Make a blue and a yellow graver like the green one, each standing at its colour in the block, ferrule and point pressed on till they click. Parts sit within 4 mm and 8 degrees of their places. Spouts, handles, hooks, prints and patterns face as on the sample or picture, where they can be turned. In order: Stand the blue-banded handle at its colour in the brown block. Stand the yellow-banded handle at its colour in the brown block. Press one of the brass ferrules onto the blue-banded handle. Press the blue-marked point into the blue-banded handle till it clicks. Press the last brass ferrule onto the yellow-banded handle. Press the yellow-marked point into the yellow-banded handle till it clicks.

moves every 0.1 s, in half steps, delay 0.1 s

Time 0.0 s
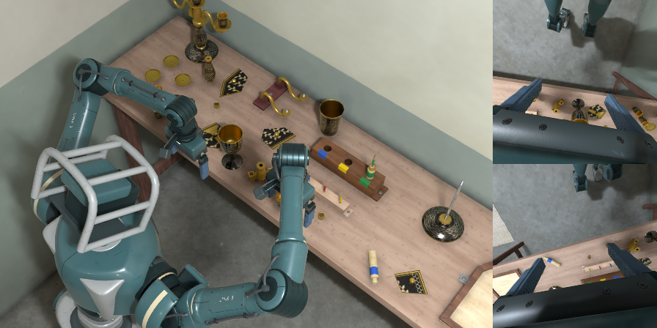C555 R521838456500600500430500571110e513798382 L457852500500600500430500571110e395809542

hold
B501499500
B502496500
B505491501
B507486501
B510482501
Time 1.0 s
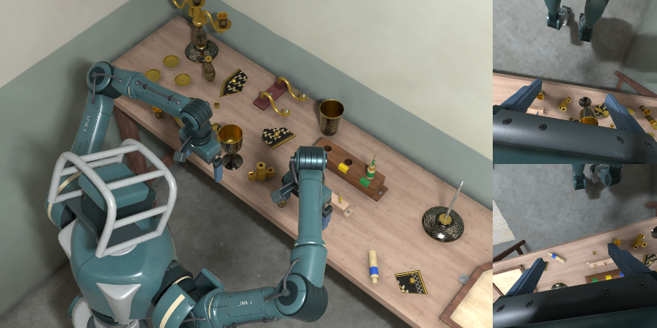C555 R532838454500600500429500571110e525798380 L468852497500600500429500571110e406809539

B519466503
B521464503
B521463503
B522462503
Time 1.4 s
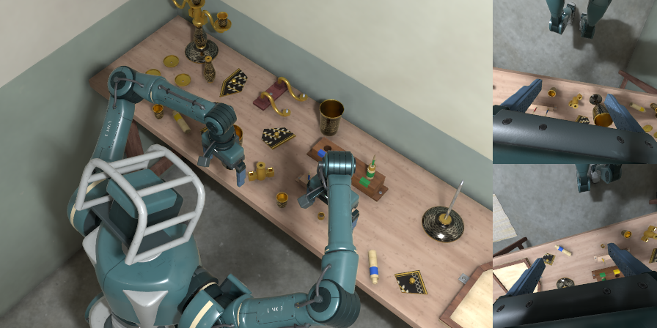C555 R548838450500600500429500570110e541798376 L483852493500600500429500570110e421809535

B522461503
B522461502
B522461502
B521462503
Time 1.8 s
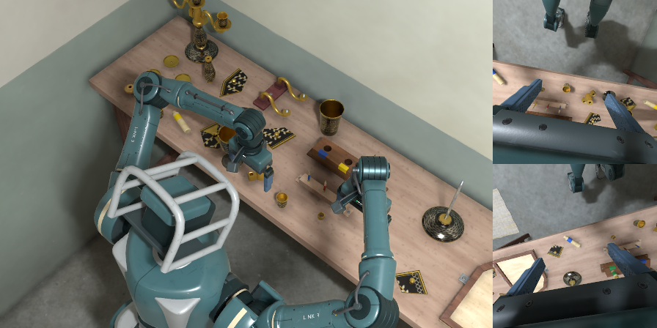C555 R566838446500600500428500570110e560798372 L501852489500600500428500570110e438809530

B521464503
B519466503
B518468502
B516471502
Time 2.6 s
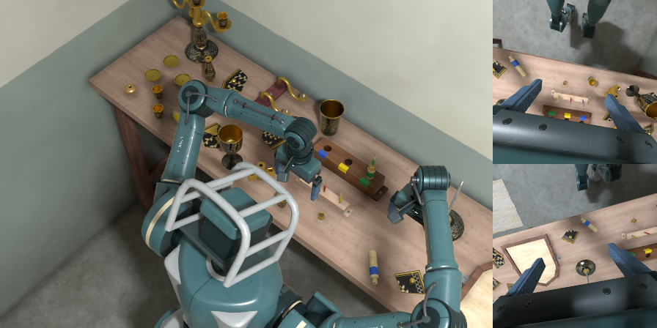C555 R595838440499600500427500569110e590798366 L529852482500600500427500569110e466809522

B506490501
hold
hold
hold
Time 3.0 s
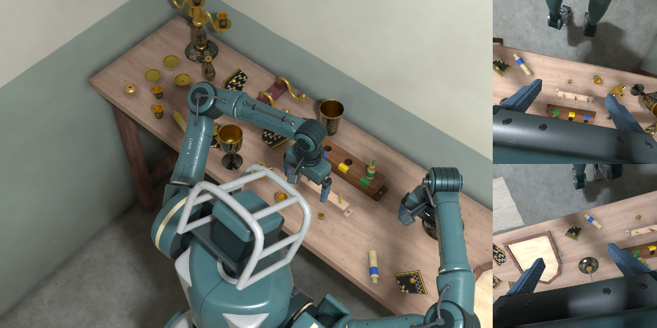C555 R600838439499600500427499569110e595798365 L534852481499600500427500569110e471809520

hold
hold
R497516503503496500460e511514497 L490500502
R490536504506490500460e524530493 L473498505
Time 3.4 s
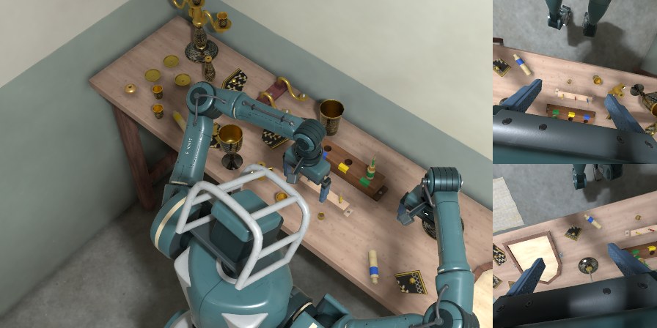C555 R600838439500600500427500569110e595798365 L534852481500600500427500569110e471809521

R483566509510480498460 L449494506
R478592514514472497460 L429492509
R473610516516466496460 L417494511
R470616516517464497460e522546483 L419498511500500500500
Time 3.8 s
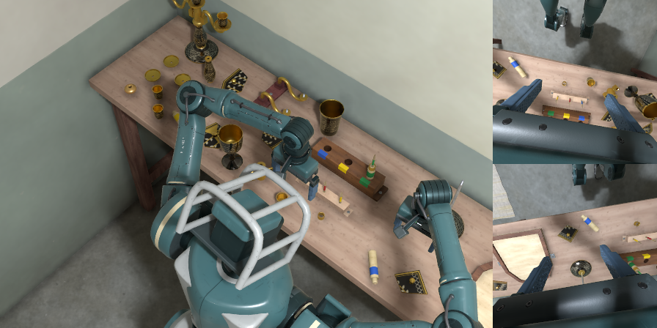C555 R597851441500600507419496558080e600805362 L524851482500600500427500569110e462810523

R470618516518464496466e520544488 L442504508
R470618516518464493500e521544493 L465508505
R472618514517464491500e527558501 L484506502
R473618516517464491500e527562507
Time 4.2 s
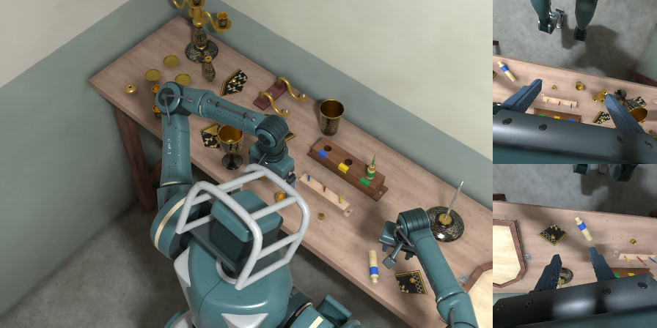C555 R590875444501598519406494535044e605815360 L511852484500600500427500569110e450813525

R475612514517466491500e521552510
R477604512515470490500e519550513
R483578509511478491500e517550508
R490550507507486496500
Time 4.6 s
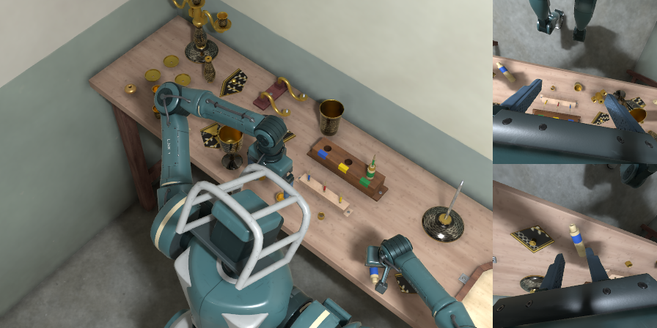C555 R585899447501595531401498510037e610827362 L511852484500600500427500569110e450814525

R497522503504492499500
R500506500501498499500
hold
hold
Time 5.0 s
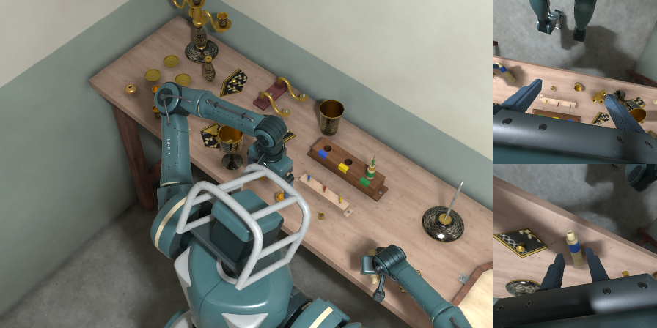C555 R583906448501594534400500503037e611832363 L511852484500600500427500569110e450814525

R501512501
R501528504
R503544506
R501550507
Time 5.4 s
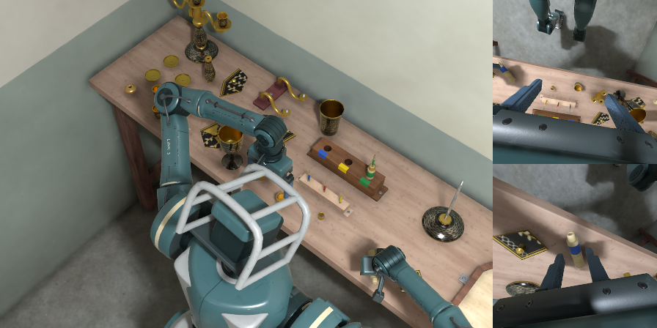C555 R584909448501594534400500504037e612832364 L511852484500600500427500569110e450814525

R500542506
R500526503500500500463
R501512501
hold
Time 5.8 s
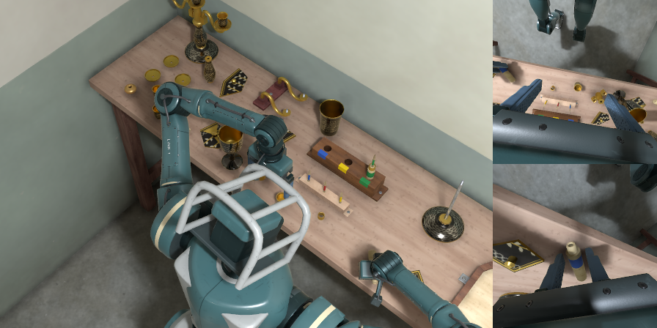C555 R584917449501594534400500504036e613836367 L511852484500600500427500569110e450814525

hold
hold
hold
R500496500
R499486501501502501500
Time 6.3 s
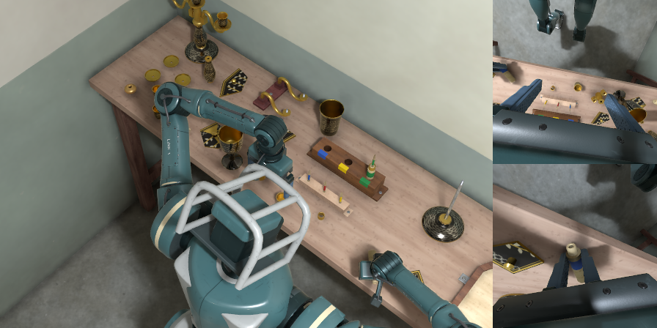C555 R584917449501594534400500504022e613836368 L511852484500600500427500569110e450814525

R499472507503506503500
R495456523509524511500
R491444541513542521500e499484504
R485442555517552528500e499484516
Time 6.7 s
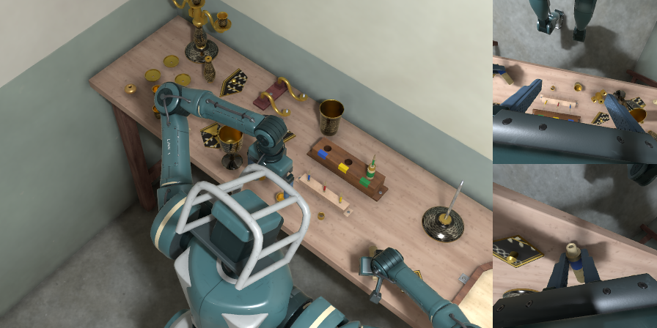C555 R583912451501593537401496511022e612835367 L511852484500600500427500569110e450814525

R482444567519556532500e502490524
R481448574519556535500e502494535
R481454577519556538500e502494541 L500500500
R481458579517554539500e500498545
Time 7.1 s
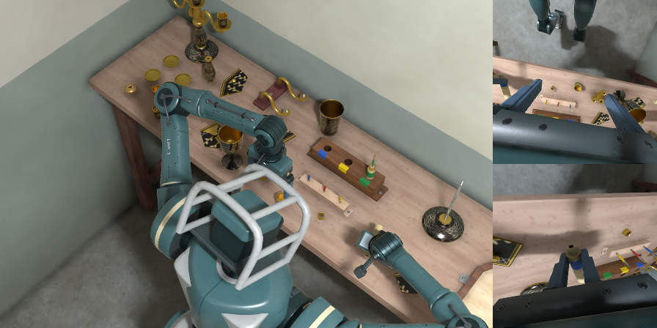C555 R580900465497588548416472546022e613832372 L511852484500600500427500569110e450814525

R481462579517552542500e499502547
R480466581516552544500
R481468582515552545500
R480472584515550548500
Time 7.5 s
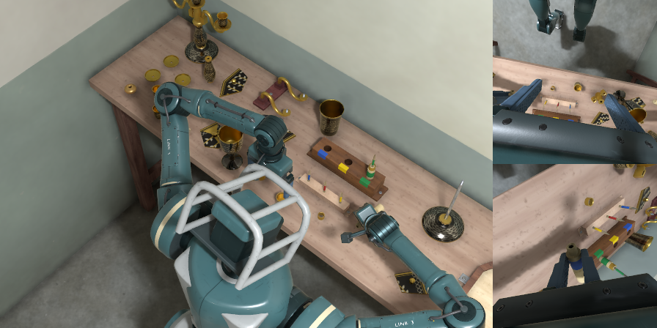C555 R576892481492580560451445568022e612832382 L511852484500600500427500569110e450814525

R478474585515548548500
R478476585513546549500
R478478585513544552500
R480482584513542555500e489532554
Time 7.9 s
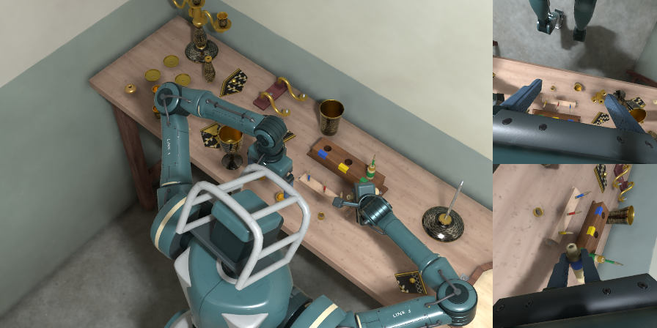C555 R571886499489571570499430571022e611836394 L511852484500600500427500569110e450814525

R480484584513540555500
R480484586510538555500
R480488586509538556500
R478490585509536559500
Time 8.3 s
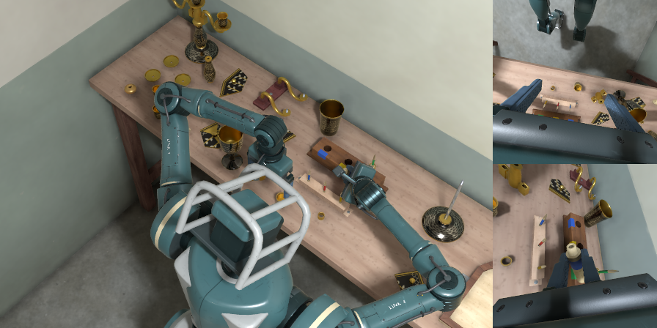C555 R567883517484559579546434559022e608844406 L511852484500600500427500569110e450813525

R478494585511534561500
R480496586509530562500
R480500584508528561500
R481506579506526559500e452552554
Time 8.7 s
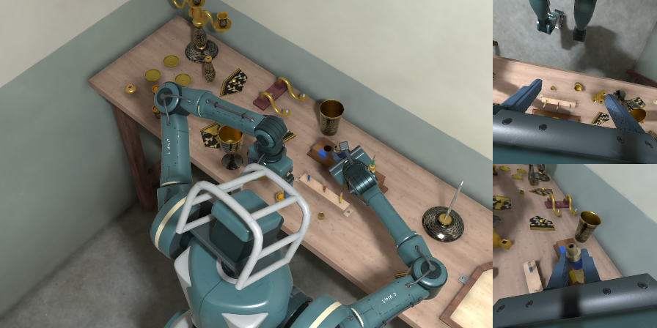C555 R562881535481547586583460540022e602856419 L511852484500600500427500569110e450813525

R481510574506522557500e451548547
R486510554506516542500e461538534
R493508533505510527500
R497504514502506513500
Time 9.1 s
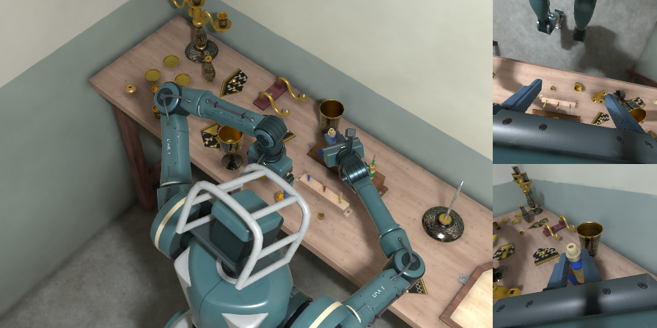C555 R558883550478536591597495525022e592866428 L511852484500600500427500569110e450814525

R499502504
hold
hold
R500504503
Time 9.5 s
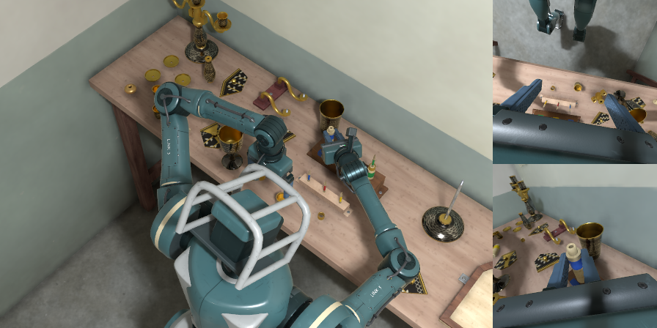C555 R558883552479534592597500522022e591868429 L511852484500600500427500569110e450814525

R499506507
R499512510
R497516511
R499522507
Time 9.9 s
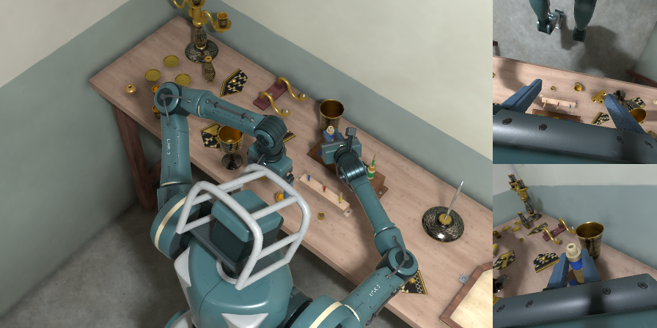C555 R558885554479534592597500522022e590868430 L511852484500600500427500569110e450814525

R500528503
R501534501
R503542500
R500540500
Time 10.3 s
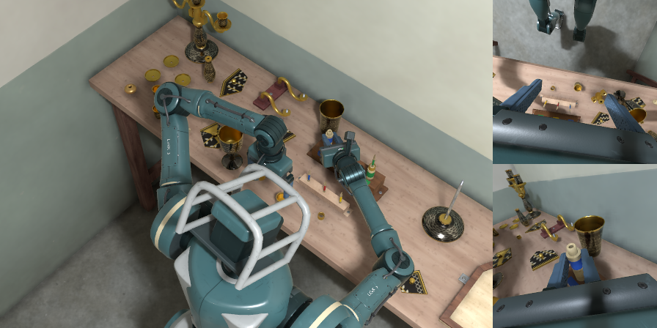C555 R557891554479534592597500523022e588870431 L511852484500600500427500569110e450814525

R501538499
R500528500
R500518500
hold
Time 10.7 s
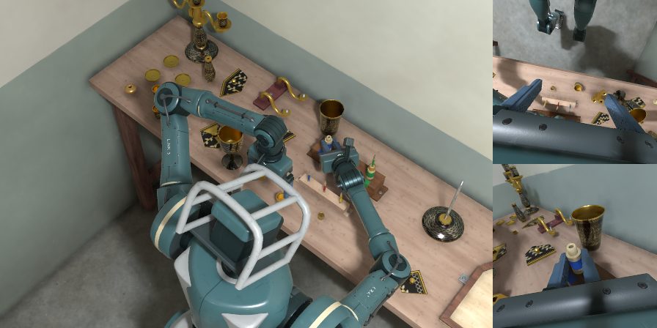C555 R557898554479534592597500522022e586874431 L511852484500600500427500569110e450814525

hold
hold
R501500499500500500513
hold
hold
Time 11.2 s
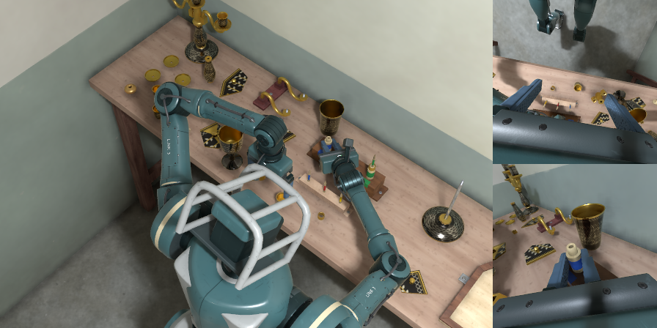C555 R557899554479534592597500522026e586875431 L511852484500600500427500569110e450814525

hold
R501494496
R505486483
R512470462494500500500
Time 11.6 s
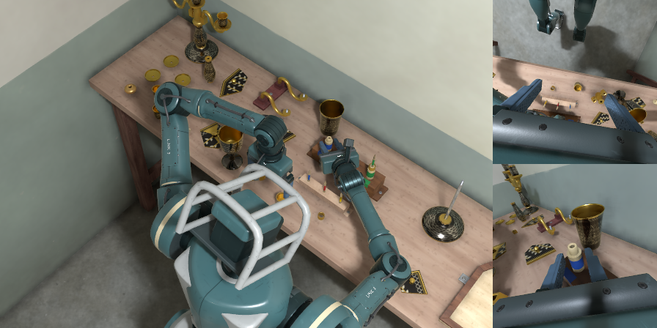C555 R558898554479534592597500522035e587875430 L511852484500600500427500569110e450814525

R522452438484500496500
R535442419476500493514e566438450
R543446405470500493500
R548454396467500493500
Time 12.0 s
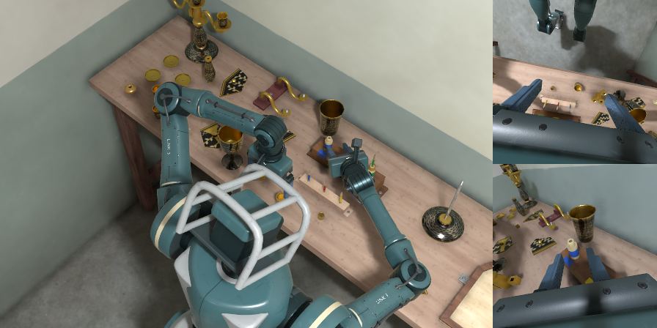C555 R563888540481545587598499522044e596869422 L511852484500600500427500569110e449814525

R550460392466500495500
R551466391465500493500
R553472389465500493500
R555476386466500492500
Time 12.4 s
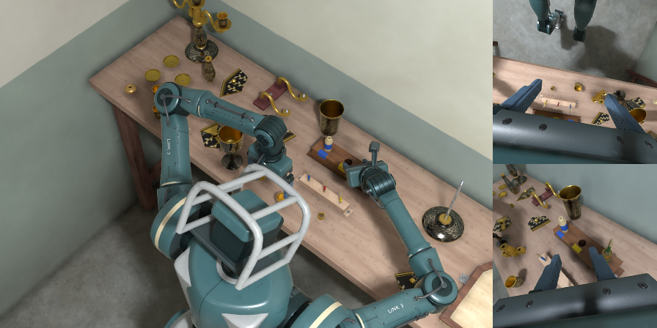C555 R574880517484566574598500522049e607856408 L511852484500600500427500569110e449814525

R557480385466500492500
R557482385465500493500
R557486385465500493500
R557488385466498495500e509466436
